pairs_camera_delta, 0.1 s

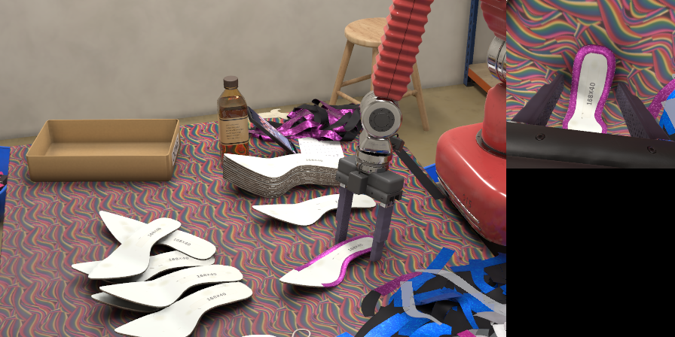R 207 150 1659, -10 92 37, 66 34 -66, 81. Camera 966, -3 -87 -49

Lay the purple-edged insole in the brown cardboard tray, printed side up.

position x=+0 y=+0 z=+0 rotation rx=+0.0 ry=+0.0 rz=+0.1 grip=-5
